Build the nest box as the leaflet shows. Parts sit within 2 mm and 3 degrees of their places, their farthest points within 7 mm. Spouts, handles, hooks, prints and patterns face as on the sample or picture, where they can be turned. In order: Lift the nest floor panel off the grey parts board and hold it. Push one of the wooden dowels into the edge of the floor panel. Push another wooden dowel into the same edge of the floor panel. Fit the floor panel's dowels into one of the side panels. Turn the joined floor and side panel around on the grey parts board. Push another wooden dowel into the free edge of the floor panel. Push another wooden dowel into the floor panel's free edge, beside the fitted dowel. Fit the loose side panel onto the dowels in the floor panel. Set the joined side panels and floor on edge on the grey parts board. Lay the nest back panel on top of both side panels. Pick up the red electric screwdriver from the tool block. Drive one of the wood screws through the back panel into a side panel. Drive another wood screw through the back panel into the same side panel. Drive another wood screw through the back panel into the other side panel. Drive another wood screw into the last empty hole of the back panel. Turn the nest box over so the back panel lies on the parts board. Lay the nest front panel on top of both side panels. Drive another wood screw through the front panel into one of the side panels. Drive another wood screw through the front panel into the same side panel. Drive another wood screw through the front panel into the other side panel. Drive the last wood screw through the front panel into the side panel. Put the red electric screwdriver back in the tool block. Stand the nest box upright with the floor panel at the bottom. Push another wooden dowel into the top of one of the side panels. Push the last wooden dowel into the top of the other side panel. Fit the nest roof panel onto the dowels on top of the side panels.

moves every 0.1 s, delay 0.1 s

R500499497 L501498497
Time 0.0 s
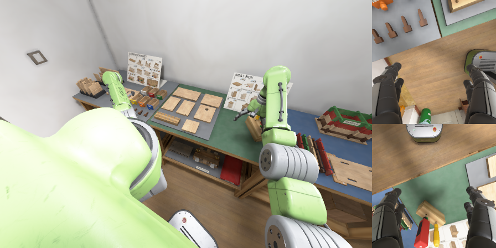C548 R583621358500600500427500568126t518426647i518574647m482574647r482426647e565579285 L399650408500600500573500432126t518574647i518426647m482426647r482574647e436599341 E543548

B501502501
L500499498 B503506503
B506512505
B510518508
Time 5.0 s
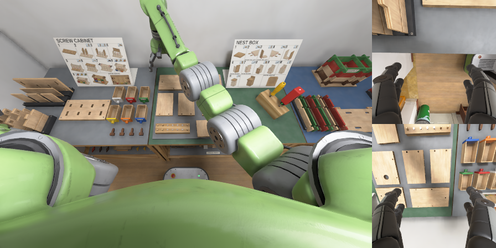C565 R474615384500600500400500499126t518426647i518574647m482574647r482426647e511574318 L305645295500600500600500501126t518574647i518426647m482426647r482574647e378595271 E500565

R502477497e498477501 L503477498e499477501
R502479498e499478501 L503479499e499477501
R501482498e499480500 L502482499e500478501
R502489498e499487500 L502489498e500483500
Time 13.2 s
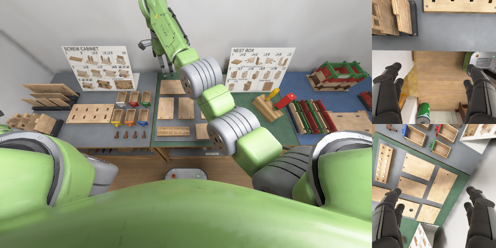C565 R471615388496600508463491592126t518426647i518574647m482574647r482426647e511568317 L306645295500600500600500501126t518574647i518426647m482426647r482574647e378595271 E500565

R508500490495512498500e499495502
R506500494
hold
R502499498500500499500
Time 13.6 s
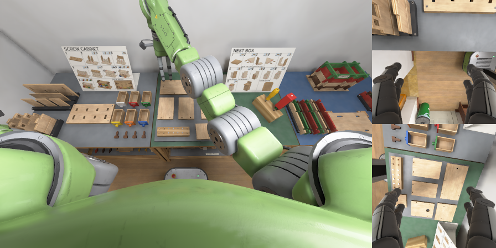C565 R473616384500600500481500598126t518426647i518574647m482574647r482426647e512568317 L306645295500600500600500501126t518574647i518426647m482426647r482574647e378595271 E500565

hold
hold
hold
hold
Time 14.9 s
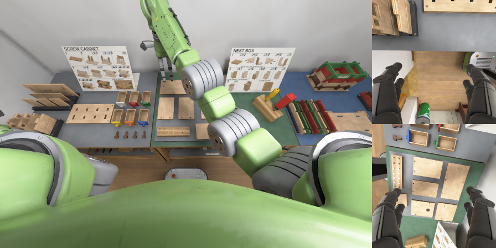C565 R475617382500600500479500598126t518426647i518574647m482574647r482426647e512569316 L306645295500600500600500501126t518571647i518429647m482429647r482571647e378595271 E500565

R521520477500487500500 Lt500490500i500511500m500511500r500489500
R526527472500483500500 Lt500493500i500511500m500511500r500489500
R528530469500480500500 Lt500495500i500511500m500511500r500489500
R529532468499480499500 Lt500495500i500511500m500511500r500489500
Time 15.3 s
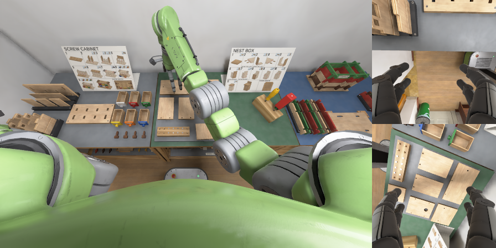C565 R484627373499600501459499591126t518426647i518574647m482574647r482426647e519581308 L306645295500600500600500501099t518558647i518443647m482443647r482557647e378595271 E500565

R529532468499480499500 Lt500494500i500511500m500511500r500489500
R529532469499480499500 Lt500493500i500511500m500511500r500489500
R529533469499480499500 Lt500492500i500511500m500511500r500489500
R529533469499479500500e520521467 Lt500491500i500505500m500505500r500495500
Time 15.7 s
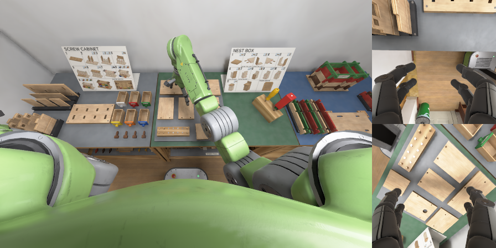C565 R496640360500600501433499574126t518426647i518574647m482574647r482426647e528595294 L305645295500600500600500501079t518551647i518456647m482456647r482544647e378595271 E500565

R529532469499479500500 Lt500491500i500504500m500504500r500496500
R529532468499480500500e518522468 Lt500491500
R529533468499480499500e517527468 Lt500498500i500509499m500509499r500491499e499501501
R528532469500480499500e517526468 Lt500484497i500529493m500529493r500471493e499498501
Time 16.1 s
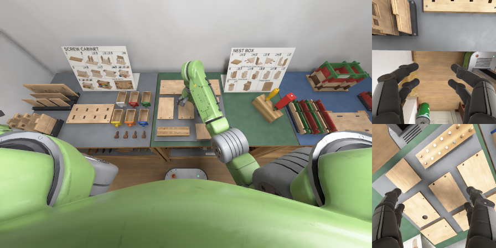C565 R508654347499600500413499550126t518426647i518574647m482574647r482426647e537604279 L305645295500600500600500501063t518540647i518461647m482461647r482539647e378594271 E500565

R528531470500481500500e516520467 Lt500496499i500504499m500504499r500496499
R528532469499480500500e515520467 Lt500499500i500492501m500492501r500508501e500499500
R529532469499480499500e514518467 Lt500506501
R528532471500481499500
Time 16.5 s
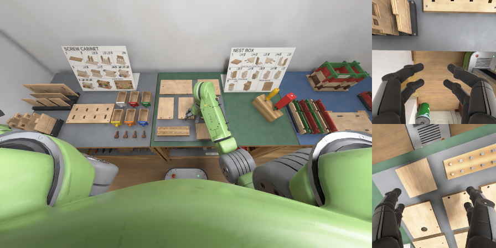C565 R520668334499600500402499522126t518426647i518574647m482574647r482426647e545615263 L305645295500600500600500501051t518535646i518468646m482468646r482532646e378595271 E500565

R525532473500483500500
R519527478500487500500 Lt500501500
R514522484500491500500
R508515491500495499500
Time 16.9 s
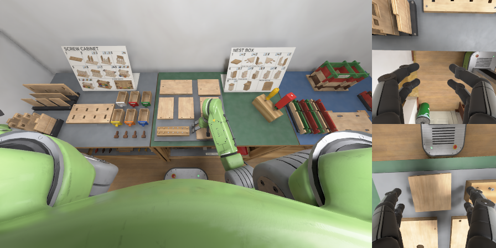C565 R529681324499600500400499499126t518426647i518574647m482574647r482426647e550620250 L305644295500600500600500501059t518538646i518462647m482462647r482538647e378594272 E500565

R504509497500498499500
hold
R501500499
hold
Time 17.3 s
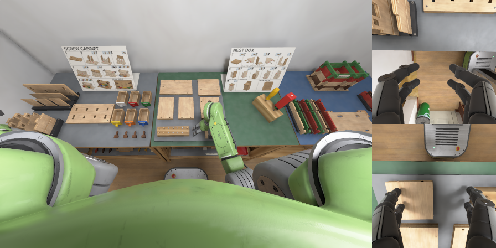C565 R531685322500600500400500495126t518426647i518574647m482574647r482426647e551621248 L305645295500600500600500501059t518538646i518462647m482462647r482538647e378594271 E500565

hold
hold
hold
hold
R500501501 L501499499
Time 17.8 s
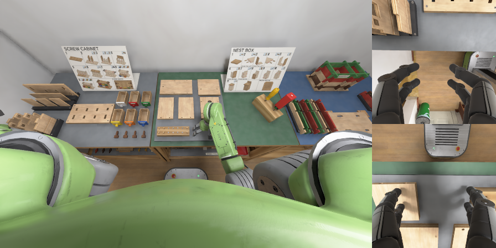C565 R531684322500600500400500495126t518426647i518574647m482574647r482426647e551621248 L305645295500600500600500501059t518538646i518462647m482462647r482538647e378595272 E500565

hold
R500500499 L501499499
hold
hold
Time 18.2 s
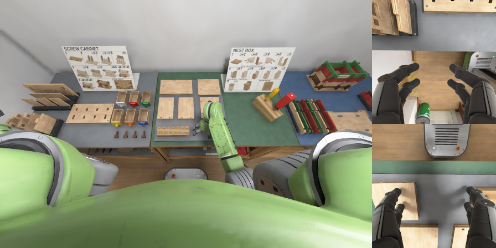C565 R531685323500600500400500495126t518426647i518574647m482574647r482426647e550621248 L305645295500600500600500501059t518538646i518462647m482462647r482538647e378594271 E500565

R506498500
R513497501
R521495502
R527495503
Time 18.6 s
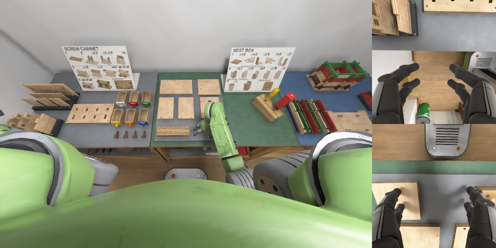C565 R533684323500600500400500495126t518426647i518574647m482574647r482426647e551621248 L305645295500600500600500501059t518538646i518462647m482462647r482538647e378594272 E500565

R531496503
R531498502500500500500
R527501502
R523503502
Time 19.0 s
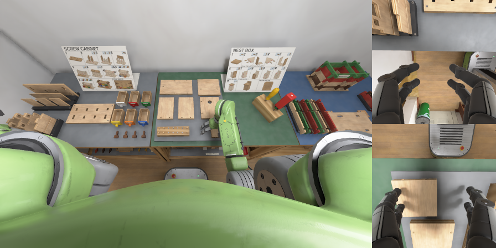C565 R545683325499600500400499495126t518426647i518574647m482574647r482426647e550620248 L305645295500600500600500501059t518538646i518462647m482462647r482538647e378594272 E500565

R519504502500501500500
R516503502
R511502501
R507502499
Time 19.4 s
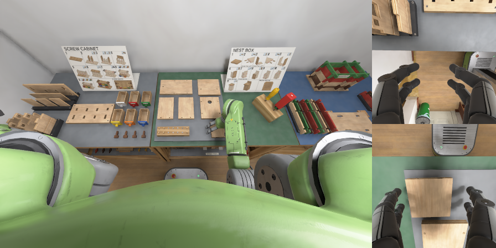C565 R553684326499600500400499496126t518426647i518574647m482574647r482426647e550620249 L305645295500600500600500501059t518538646i518462647m482462647r482538647e378594272 E500565

R504501499
hold
R501499499
hold
hold
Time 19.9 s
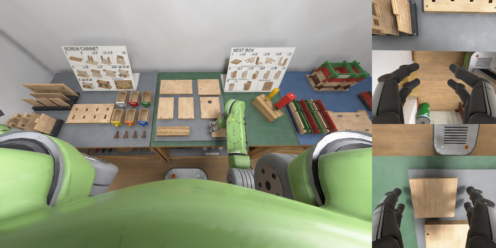C565 R555685326499600500400499496126t518426647i518574647m482574647r482426647e551620249 L305645295500600500600500501059t518538646i518462647m482462647r482538647e378594272 E500565

hold
R501504499t500501501i500498501m500498501r500502501
R501509500t500513504i500481505m500481505r500519505
R501512500t500502500i500498500m500498500r500502500
R501512500t500510503i500484504m500484504r500516504
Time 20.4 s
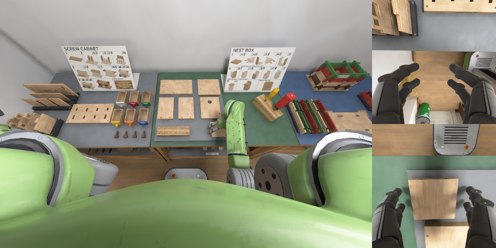C565 R555687326499600500400499496125t518429648i518570648m482570648r482430648e551621249 L305645295500600500600500501059t518538646i518462647m482462647r482538647e378594272 E500565

R501509499t500526502i500460501m500460501r500540501e500500500
R501506499t500501500i500499500m500499500r500501500e500498500
R501503499500500499500t500511501i500479501m500479501r500523502
Rt500489496i500513495m500513495r500489496
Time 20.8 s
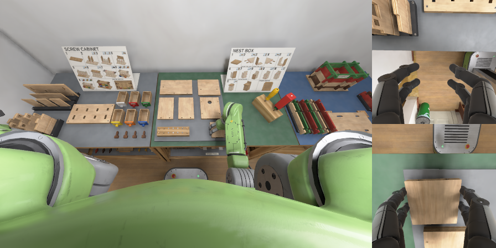C565 R555691326499600500400499496105t518439650i518559651m482559651r482439650e551622250 L305645295500600500600500501059t518538646i518462647m482462647r482538647e378594272 E500565

R502502499t500489495i500515494m500515494r500487495
Rt500487495i500517494m500517494r500486494
Rt500496499i500507498m500507498r500494498
Rt500501501i500500501m500499501r500501500
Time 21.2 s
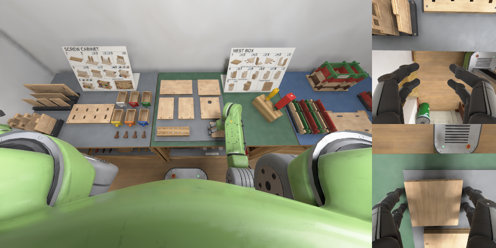C565 R555692326500600499400500496126t518428645i518572646m482572646r482429646e551622250 L305645295500600500600500501059t518538646i518462647m482462647r482538647e378594271 E500565

Rt500504502i500496502
hold
Rt500504500i500496500m500496500r500504500
Rt500504500i500495500m500495500r500507501
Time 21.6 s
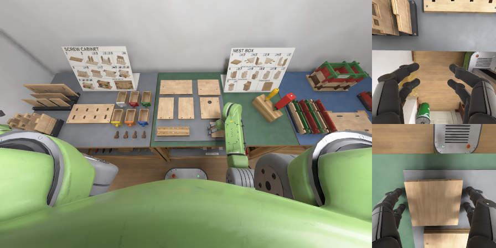C565 R555692326500600500400500496125t518430647i518571647m482571646r482429646e551622250 L305645295500600500600500501059t518538646i518462647m482462647r482538647e378594272 E500565

Ri500495500m500495500
Rt500503500i500495500m500495500r500506500
Rt500503500i500495500m500495500r500505500
Rt500503500i500495500m500495500r500505500
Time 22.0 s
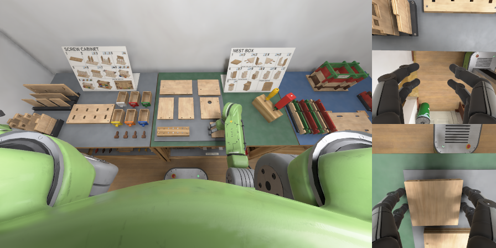C565 R555692326500600500400500496114t518434647i518564647m482564647r482437647e551622250 L305645295500600500600500501059t518538646i518462647m482462647r482538647e378594271 E500565

Rt500503500i500495500m500495500r500505500
Rt500503500i500499500m500499500r500501500
Rt500503500i500501500m500501500r500500501
Rt500501500i500499500m500499500r500502500
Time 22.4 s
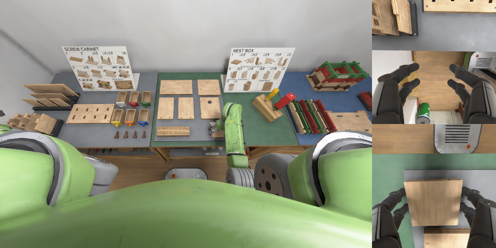C565 R555692326500600500400500496108t518438647i518561647m482562646r482438646e551622250 L305645295500600500600500501059t518538646i518462647m482462647r482538647e378594271 E500565

Rt500516501i500472501m500472501r500528501
Rt500535500i500445494m500445494r500554494
Rt500549494i500429482m500429482r500571482
hold
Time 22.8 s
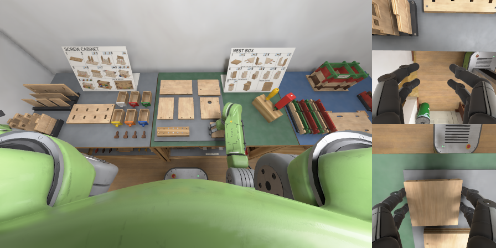C565 R555692326500600500400500496103t518440647i518559647m482559647r482440647e551622250 L305645295500600500600500501059t518538646i518462647m482462647r482538647e378594271 E500565

hold
hold
hold
hold
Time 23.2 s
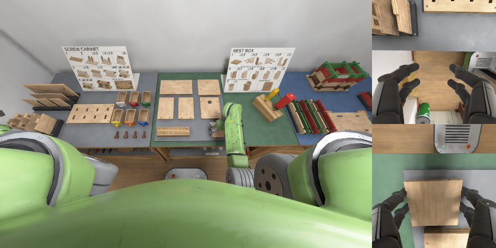C565 R555692326500600499400500496102t518440647i518558647m482559647r482441647e551622250 L305645295500600500600500501059t518538646i518462647m482462647r482538647e378594271 E500565

hold
hold
hold
hold
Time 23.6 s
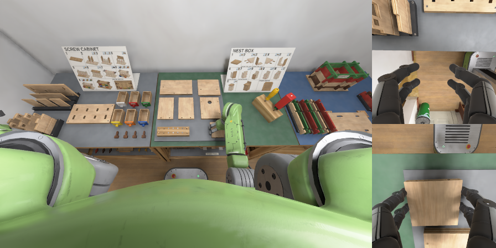C565 R555692326500600499400500496102t518440647i518558647m482559647r482441647e551622250 L305645295500600500600500501059t518538646i518462647m482462647r482538647e378594271 E500565

R501498499 L506499499500504500500t500497500i500503500m500503500r500497500
R500495499 L511500500500510500500t500491500i500509500m500509500r500491500
R500490499501498500500 L520503501500519500500t500488500i500512500m500512500r500488500
R500485500501496501500 L528504502500526500500t500488500i500512500m500512500r500488500
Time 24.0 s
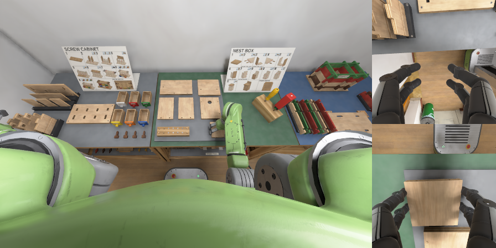C565 R555690326500600500400500496102t518440647i518558647m482559647r482441647e551622250 L308646295500600500599500490050t518533647i518467647m482467647r482533647e379597271 E500565

R497482502500492501500 L535506503500533500500t500488500i500512500m500512500r500488500
R495481503500486500500 L539506504500537500500t500496499i500506499m500506499r500494499
R492481504500479500500 L540507504500539499500t500483494i500524491m500524491r500476491
R490482505500474501500 L540507505500539499500t500497500i500503500m500503500r500497500
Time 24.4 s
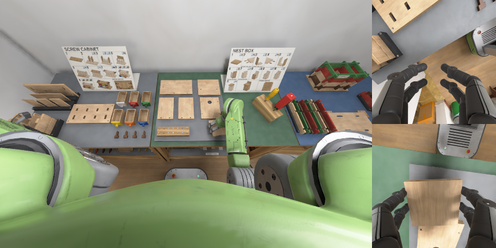C565 R553683327500600500402500479102t518440647i518558647m482559647r482441647e550620250 L323648297499600500582501443026t518521646i518479646m482479646r482521646e389611271 E500565

R489483506500472501500 L540507504499539499500t500494498i500510497m500510497r500490497
R489485506500472500500 L540506504499539499500t500483492i500524488m500524488r500476488
R489487506500472500500e499504509 L540506504500539499500t500499500i500503500m500503500r500497500
R489488506500472500500 L540507504500540499500t500490497i500514494m500514494r500486494
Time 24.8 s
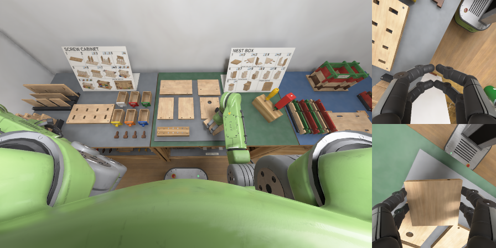C565 R548676330500600500419500441102t518440647i518558647m482559647r482441647e550616253 L339652300499600500537500407000t518508642i518496640m482495641r482505641e403617269 E500565

R490488506500472500500 L540507504499540499500t500509505i500487506m500489505r500511505
R491490505501472498500e498500506 L540507504499539499500
R492492503502475494500 L539507504500539499500t500508503
R493494501503478489500 L539507504500539499500
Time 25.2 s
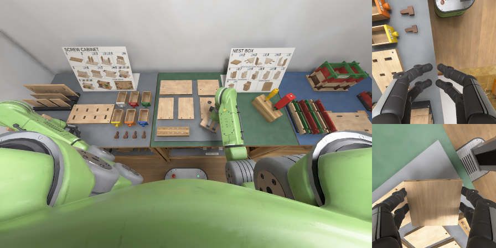C565 R543672333503600501451502413102t518440647i518558647m482559647r482441647e549617256 L356655302500600500478500402012t518515646i518487646m482486646r482513646e417620266 E500565

R495497498504480484500e498505493 L539507504500538499500
R497498496506482480500 L539507504500539500500
R498500495507484478500 L539506504500539500500
R499501495508484478500 L540506504500538499500
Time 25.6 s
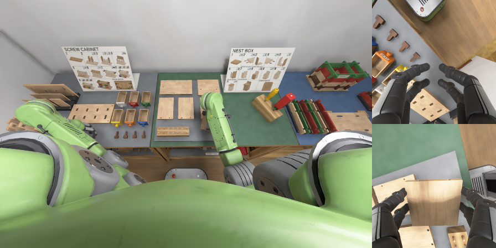C565 R542670333527595512481517403102t518440647i518558647m482559647r482441647e549619253 L373658304499600500427499431017t518517647i518484647m482484647r482516647e431621262 E500565

R499502495508484478500 L540507504500538499500
R499502495507484478500 L539507505500539500500
R499502495507485478500 L537507506500539500500
R500502495508484477500 L536507508500538499500
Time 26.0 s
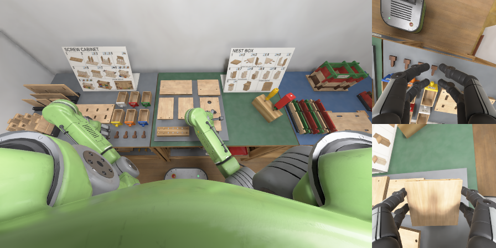C565 R541671332552579532513529405102t518440647i518558647m482559647r482441647e550620248 L390661307499600500401499484017t518517647i518484647m482484647r482516647e442622256 E500565

R500502495508484477500 L535507510500538499500
R499502495507484477500 L533506513500539499500
R500502495507484477500 L533506515500539499500
R500503495508484478500 L534507515500538500500
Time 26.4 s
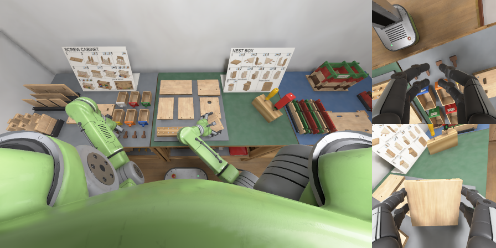C565 R541671331565553554546529416102t518440647i518558647m482559647r482441647e554622244 L405664312500600500409500541017t518517647i518484647m482484647r482516647e448622252 E500565

R501503495508484478500 L536507514500538500500
R501502495507484477500 L538506513501538500500e504504496
R501503495507484477500e510503496 L540506511501538499500e503507496
R501503495507485479500e505498499 L541507509500538499500e503510497
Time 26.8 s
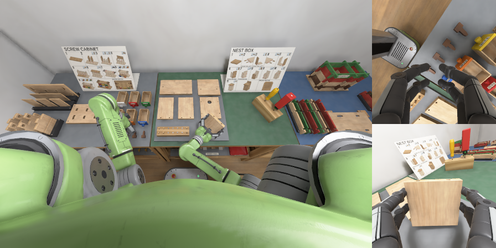C565 R541670330562523575573517434102t518440647i518558647m482559647r482441647e558624242 L421667319499600500447500585017t518517647i518484647m482484647r482516647e450621250 E500565

R500499499500500500500e500500500 L500499499500500500500e500500500
L482497495
hold
hold
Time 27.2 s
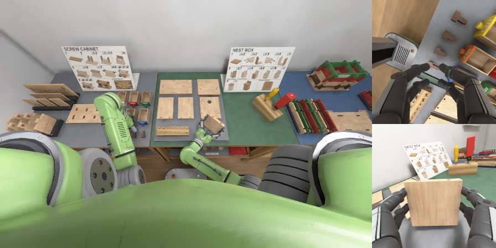C565 R541671329561519577576515436102t518440647i518558647m482559647r482441647e559625241 L423667319499600499454500589017t518517647i518484647m482484647r482516647e450622250 E500565

hold
hold
R501500499501499499500 L503499501500502500500
R501501499502497496500 L506500503500505500500
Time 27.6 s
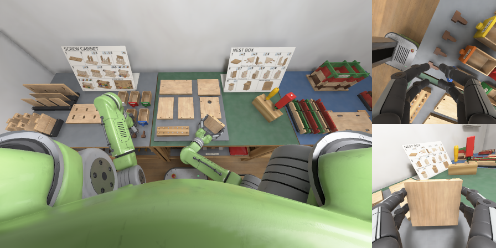C565 R541670329561519577576515436102t518440647i518558647m482559647r482441647e559625241 L423667319499600500454500589017t518517647i518484647m482484647r482516647e450622250 E500565

R500502498503494492500 L511501507500509500500
R500503498504492490500 L515502510500513500500
R501505497504492489500 L520503512501517500500
R502507497504492489500 L523504512501520500500
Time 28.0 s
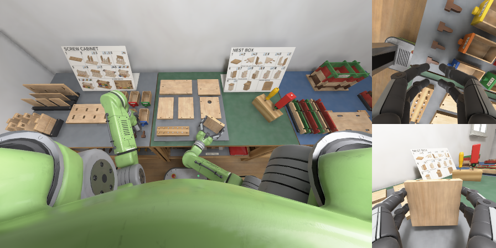C565 R541672329555508583583508444102t518440647i518558647m482559647r482441647e561626241 L429668323499600499469500595017t518517647i518484647m482484647r482516647e450622251 E500565

R502509498503494492500 L523503510500521500500
R501509499502497495500 L523503508500520499500
R500508499 L523503506501520499500
R500507499 L522503504501521499500
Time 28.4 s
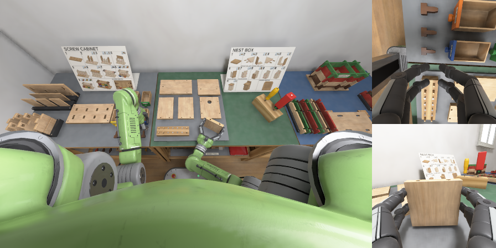C565 R541675329549499587587501451102t518440647i518558647m482559647r482441647e561628241 L439670328499600500499500600017t518517647i518484647m482484647r482516647e450622253 E500565

R500504499 L522503501500521500500
R500503499 L522503498500521500500
L522503496500520499500
L522503494500520499500
